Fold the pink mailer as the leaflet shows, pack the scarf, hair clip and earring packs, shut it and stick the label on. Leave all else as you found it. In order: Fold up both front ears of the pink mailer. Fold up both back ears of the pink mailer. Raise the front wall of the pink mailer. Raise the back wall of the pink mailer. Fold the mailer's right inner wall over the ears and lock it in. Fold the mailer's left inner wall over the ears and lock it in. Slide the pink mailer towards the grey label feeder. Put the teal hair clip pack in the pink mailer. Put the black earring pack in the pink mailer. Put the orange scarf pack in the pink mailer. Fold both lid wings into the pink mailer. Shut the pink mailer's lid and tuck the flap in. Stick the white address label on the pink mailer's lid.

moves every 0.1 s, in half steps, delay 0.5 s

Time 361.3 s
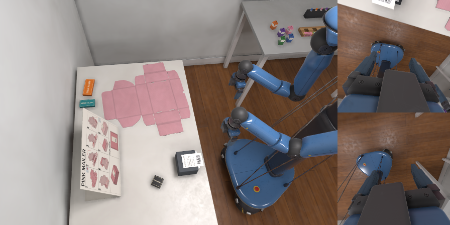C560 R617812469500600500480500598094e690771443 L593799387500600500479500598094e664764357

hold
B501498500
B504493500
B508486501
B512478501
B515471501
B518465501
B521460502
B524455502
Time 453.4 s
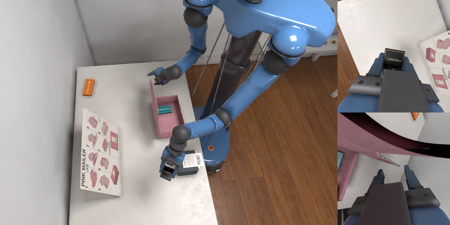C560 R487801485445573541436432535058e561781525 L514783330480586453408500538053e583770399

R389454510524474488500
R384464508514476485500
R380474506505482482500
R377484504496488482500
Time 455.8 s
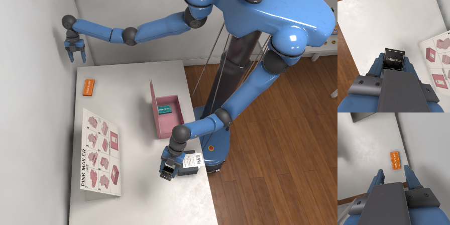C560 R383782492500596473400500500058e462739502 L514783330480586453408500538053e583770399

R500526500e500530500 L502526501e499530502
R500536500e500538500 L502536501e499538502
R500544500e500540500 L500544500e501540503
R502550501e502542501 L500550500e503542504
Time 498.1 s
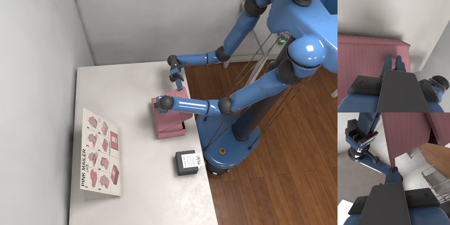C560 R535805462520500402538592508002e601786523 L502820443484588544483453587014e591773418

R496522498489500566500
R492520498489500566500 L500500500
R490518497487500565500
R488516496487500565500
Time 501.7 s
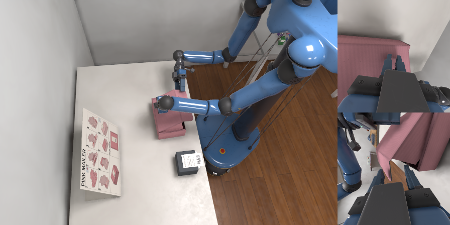C560 R533813465501548412463582544058e612788523 L502820443484588544483453587014e591773418

R496504500500498509500 L437518522498496508500
R496502500501498507500 L439530527498496508500
R496502498501498507500 L459542531
R496502498501496512500 L481550528
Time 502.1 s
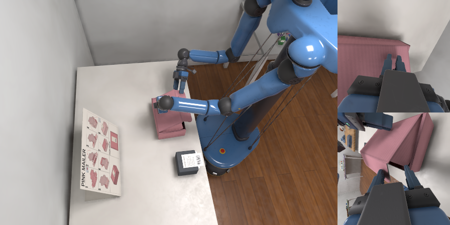C560 R531816466488561422448563557058e616788523 L500820444483588544483453587015e589772418

R490500497503490529500 L499544524501498503500
R482500495506482546500 L509528518
R478500495508482554500 L510516507
R476500494509484556500
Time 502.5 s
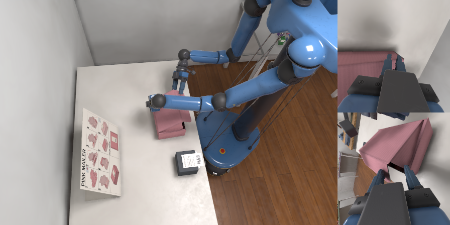C560 R530817466486561422443560557058e617788523 L487827449478588543483453587015e579764421

R478498495508486558500
R478496495510490559500
R478492495512492565500
R480490494512494565500
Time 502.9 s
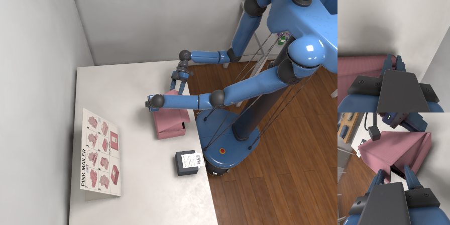C560 R526817465476558422422537551058e619788523 L487833453476587543483453586014e579763422

R487496495508498549500
R494506499502500530500
R500516500498500521500
R504522500497500519500
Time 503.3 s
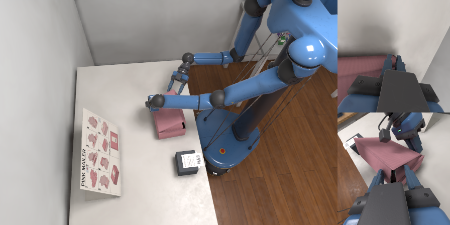C560 R522816464459549423410493544058e625788525 L487833453476587543483453587014e579764422

R509526500
R513526500499500497500
R520518501504500479500
R521510502507500465500
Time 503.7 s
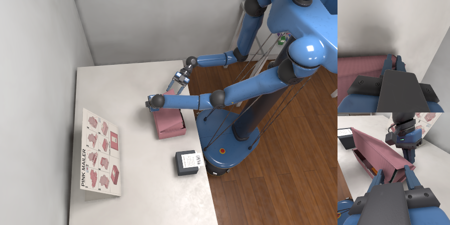C560 R521817464447538424415467542058e630788526 L487833453476587543483453587014e579764422

R513504500505500473500
hold
hold
R510494507 L497474487
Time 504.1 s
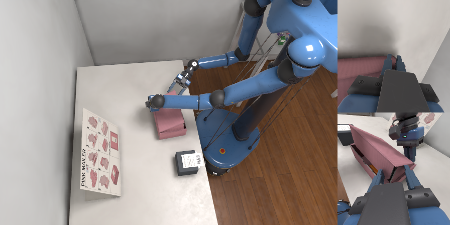C560 R524821464448539424415468542058e632787526 L488834453477587543483453586014e579764422

R521488520 L498450474
R527480534 L518442464500502500500
R528474541 L546448463499502497500
R528472541 L570456464500502496500
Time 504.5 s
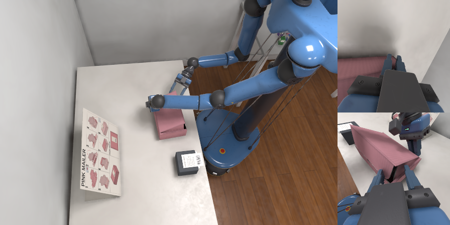C560 R526822465453546425412478541058e631787526 L488834453477587543483453586015e579764422

R526474538 L585466465501502494500
R515484523 L591470463501504494500
L590474465501504494500
L580490476503502495500
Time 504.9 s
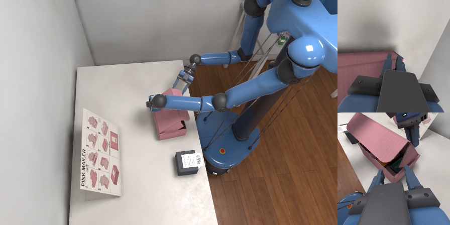C560 R531818471453547425412478541058e638786526 L492823446478588543483453587015e585769419

L565510488503502495500
L541528499
R502500501 L521542502
L513548502
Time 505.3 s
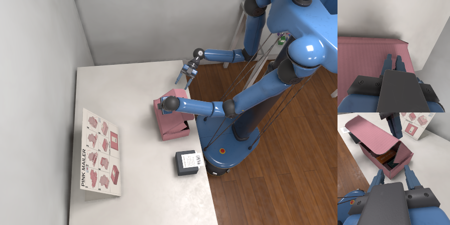C560 R535814477453546425412478541058e642785525 L511815438482588544483453587014e601779416

L509548500
L504538500
L501526498
L499522497
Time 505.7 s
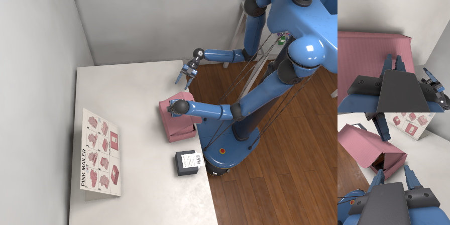C560 R535814477453546425412478541058e642785525 L521820437484588545483453586014e609782416

L498526499
hold
L498522499
hold
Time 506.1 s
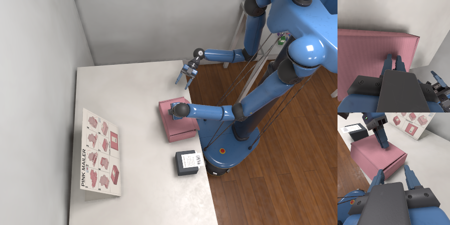C560 R535814477453546425412478541058e642785525 L523826437484588545483452586013e611783416

hold
hold
hold
R494502499
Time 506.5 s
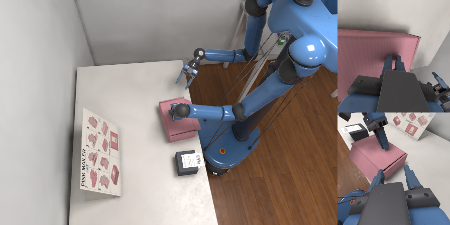C560 R535814477453546425412477541058e642785525 L523827437484588545483452586012e611783416

R492502498
hold
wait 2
L498514499498494499500
L498506499498488499500
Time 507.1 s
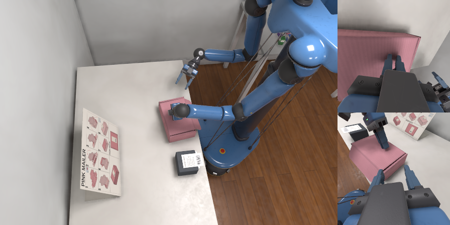C560 R535814477453546425412477541058e642785525 L523827437484588545483452586013e611783416

L498494499500488500500
R498500499498500495500 L496482498500492500500
R506500496490494475500 L496474500499496502500
R514500491480490451500 L494476499499498502500
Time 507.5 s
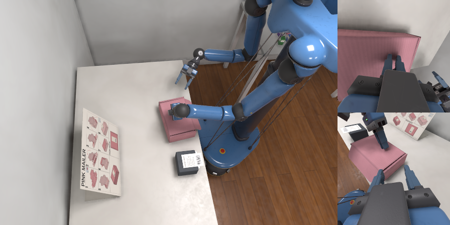C560 R535814477453546425412478541058e642785525 L523827437483588545481453586013e611783416

R513500489475488440500 L494480499
R512500490475486440500 L492482498
R514498491475486440500 L490482497
R514496491475486440500 L490482497
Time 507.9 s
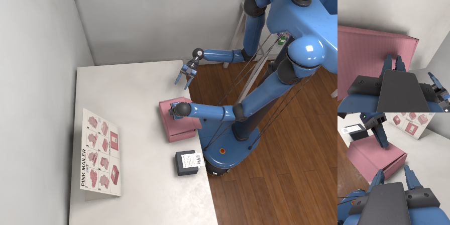C560 R535815476459548423409487540058e639786524 L522823437480588543476453585015e612784416

R514494491475486440500 L494488499
R513492493475486440500
R513492493475486440500
R511490492475486440500
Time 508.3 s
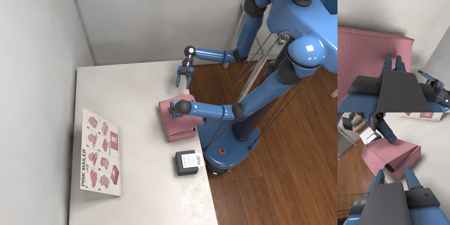C560 R538814474488544411412536529058e625788523 L520819437480588543476453585015e610783416

R508490493477486441500
R507490495478488446500
R505494498485494468500
R503498499495498488500
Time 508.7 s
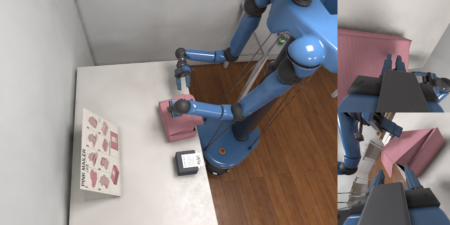C560 R541813472515524404437577509058e611788524 L520817436480588543476453585015e609782416

hold
hold
hold
hold
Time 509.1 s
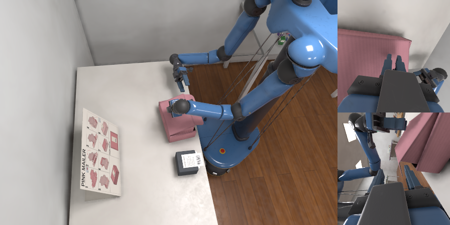C560 R542811471527500404470595492058e602786524 L519817436480588543476453585015e609782416

R502500501
R504500500
hold
hold
hold
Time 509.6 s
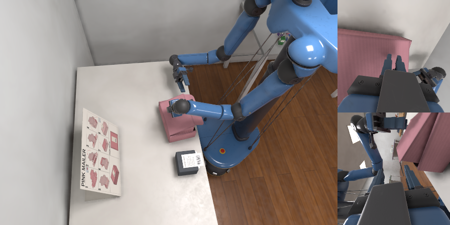C560 R542811471528500404471595491058e602786524 L520817436480588543476453585015e609782416

R502510501496500512472 L476502503
R504520502493500521500 L452508507
R503522504494500524500 L437516513498498504500
R503522504494500524500 L432524519498496508500
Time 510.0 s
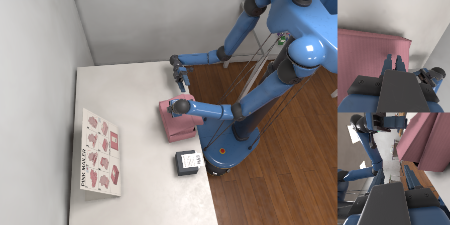C560 R543811471528500404470595491058e602786524 L520817436480588543476453585015e609782416

R505522503494500524500 L436530523498496508500
R505518498494500520500 L448536523498496508500
R506510488496500512500 L468544524
R508502475 L487548525
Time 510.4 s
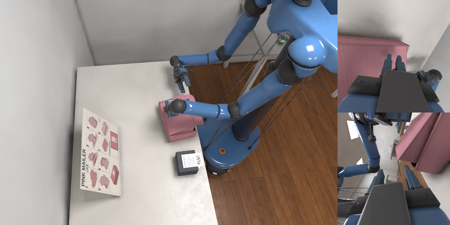C560 R543814472528500404459590488058e602786524 L511819438479588543476453585015e602779416

R512500463 L501538521
R514500455 L510524516
R513500457 L510512507
R510498467 L504502502
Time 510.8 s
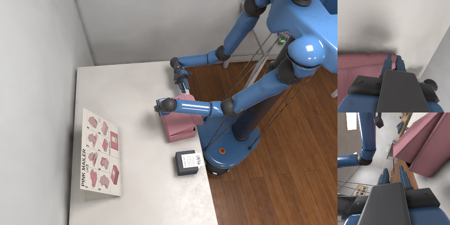C560 R544818471528500404446583485030e601786524 L499828443474587541476453585015e594775418

R505498482
hold
R500500500
hold
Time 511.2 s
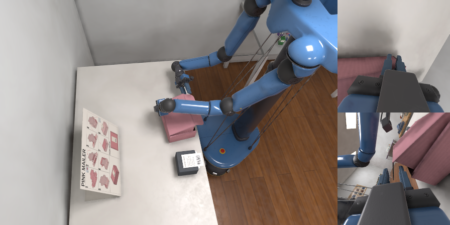C560 R547819462528500404446583485030e604787523 L500834447474587541476453585014e595776420

R502500501500500500470
hold
hold
hold
hold
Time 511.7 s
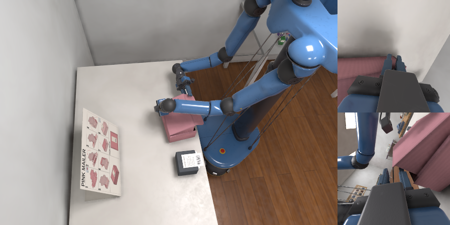C560 R547818459528500404446583485030e605787522 L500834447474587541476453585015e595776420

hold
hold
hold
hold
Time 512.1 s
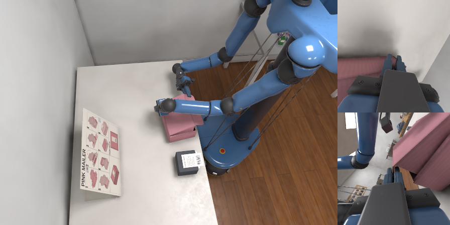C560 R548818460528500404446583485002e605787522 L500834447474587541476453585015e595776420

hold
R500498500
R498490499502500496500
R495482497502500492500
R492478498503500490500
R492476498504500488500
R494480499503500490500
R496486498502500492500
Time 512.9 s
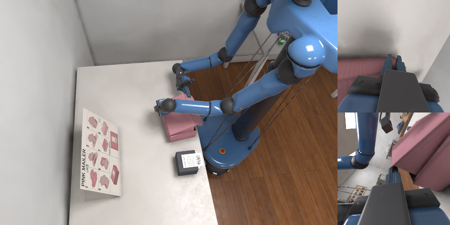C560 R547818459527500404447584485002e605787522 L500834447474587541476453585015e595776420

R496490498
hold
R500500500500500500500
hold
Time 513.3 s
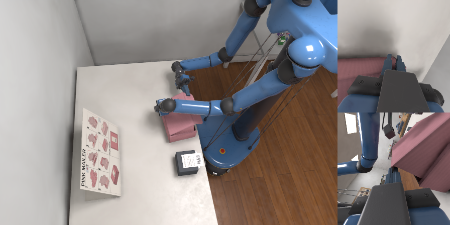C560 R546813459527500404454588487002e605787522 L500834447474587541476453585015e595776420

R500500500500500500540
R500500500500500500540
R498500499500500500540
R498500499500500500540
R500500500500500500540
R500500500500500500529
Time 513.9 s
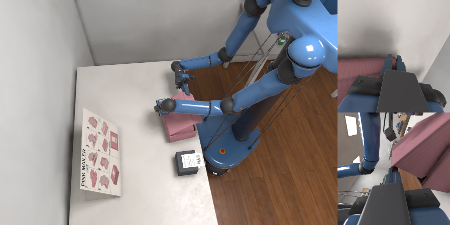C560 R545812459527500404456589488002e605787522 L500834447474587541476453585015e595776420

hold
hold
R495500497504502502500
R494500504521512507500
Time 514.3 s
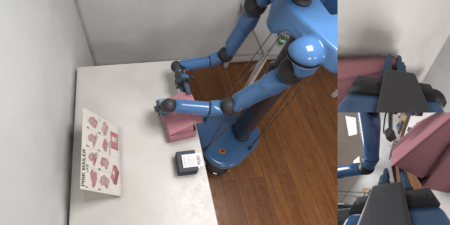C560 R545812459528500404456589487042e605787522 L500834446473587541476453585015e595776420

R491502509539522511500
R492504512546526515500
R494506512548526516500
R495510511549526514500
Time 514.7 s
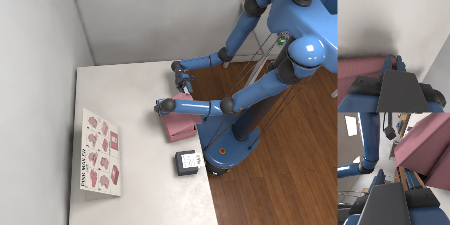C560 R545812459527501404456589489057e605787522 L499834446473587541476453585015e595776419

R491512509548522516500 L500500500
R482514504535508527500
R478516500522492541500
R473512495512482551500
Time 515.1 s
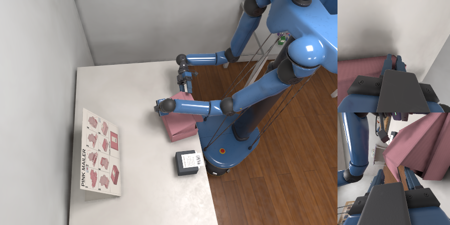C560 R544813461508536407449582527058e619788523 L500834447474587541476453585015e595776420

R472506493506480555500
R471504487502482557500
R470502484501482559500
R473500486503484560500
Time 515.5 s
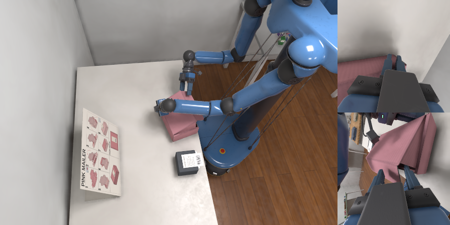C560 R541816463491560420437559551056e625788525 L499834446473587541476453585014e595776419

R473496486505486561500
R473494486506488566500
R472488485506492571500
R473490486505494561500
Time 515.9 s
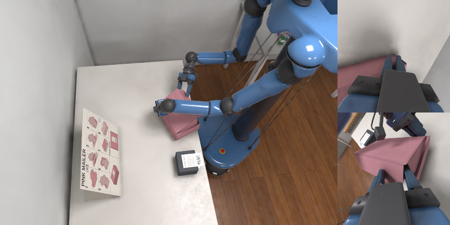C560 R537817462477556421413525543057e628788525 L499834446472587540475453585013e595775419

R474492489503496551500
R480500490499498545500
R488510492497498541500
R495514493
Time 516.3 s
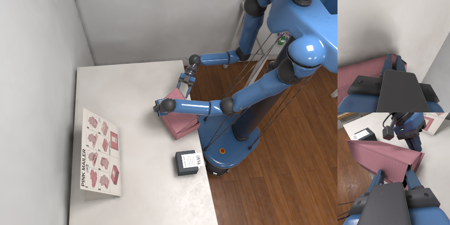C560 R535817461463548420408490537060e634787527 L498831445471587541476452584014e594775419

R496512494500500518500
R494508495
hold
hold
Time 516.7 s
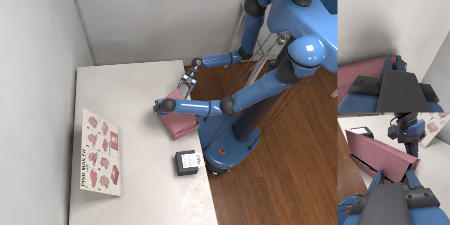C560 R535820461455539420411471536058e638786528 L498832446472587541475452584014e594775419

hold
R494498495499500502523 L507500504501492498500
L504500500501482498500
R497500496 L501500498501482498500
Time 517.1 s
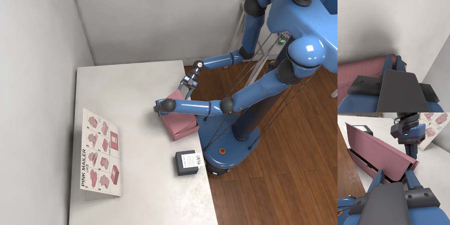C560 R535822461453536420413466536057e639786529 L499834446472587540475453585014e595776419

R498500499499498497500 L499500497501484498500
R492500498504490479500 L501500498501488498500
R485498494509482460500 L502500501500492500500
R482498495515478449500 L500500500500496500500
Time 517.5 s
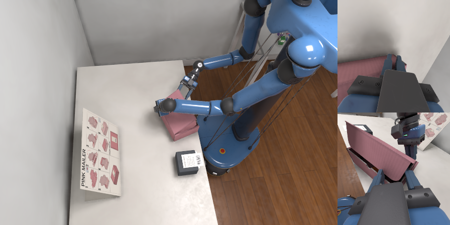C560 R535821461452536420413465536057e639786529 L499834446470587538469453583014e596776420

R486498502513480448500
R496496507506492449500
R508494511501504449500
R516494513499512450500
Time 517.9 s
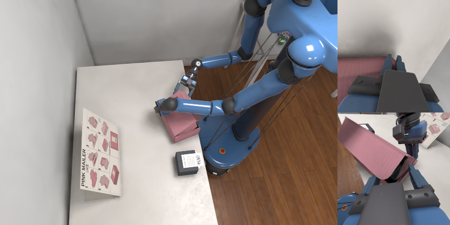C560 R534821460465546418407478528080e632787526 L499834445467587535461453579014e598777420

R515494514501516449500
R513492514505516446500
R511488513508516446500
R511486514510516449500
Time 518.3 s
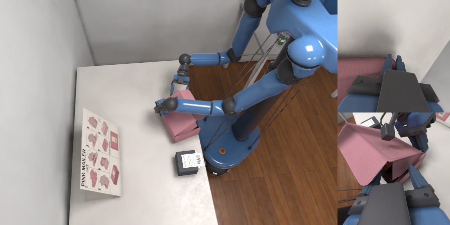C560 R532821461491559420403515521080e616788523 L498834445467588535461453579015e598777420

R508484515511516456500
R502488521507514470500
R495492527503512481500
R495496518 L500500500
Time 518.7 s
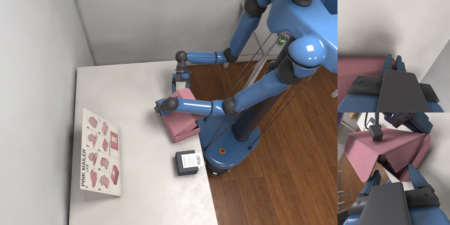C560 R536819465506562422421550534080e611788522 L499834445467587535461453579015e598777420

hold
hold
R500500500500500500500
R499500502 L501500498
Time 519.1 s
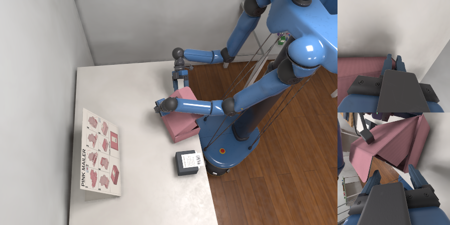C560 R536816469513564424440566545080e607787522 L499834445467588536461453579015e598777420

R494502517 L505500494500502500500
R486500531501500498500 L507500490
R484488526504500493500 L506498488499504502500
R486474513507502486500 L508500488
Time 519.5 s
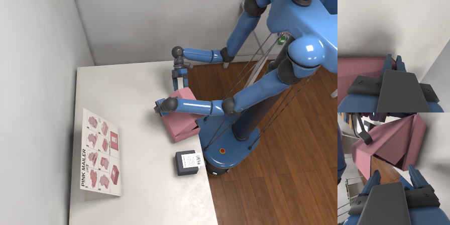C560 R536816470513564424440566545080e607787522 L499834445467588535461453579015e598777420

R490464502510504480500 L508500493
R496460491510504480500 L506500496
R506470476506502488500
R516486465503500495500
